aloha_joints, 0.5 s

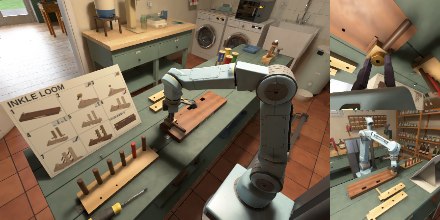R joints -9 14 11 96 -27 84 -55, 488 139 82, -2 -1 -100, -79 62 1, 30. Torso joints 276. Camera 140 576 601, 51 -57 -65, -72 -70 5
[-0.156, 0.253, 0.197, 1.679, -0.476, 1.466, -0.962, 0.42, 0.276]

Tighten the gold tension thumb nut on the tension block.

[-0.284, 0.281, 0.042, 1.633, -0.444, 1.474, 0.028, 0.00, 0.276]
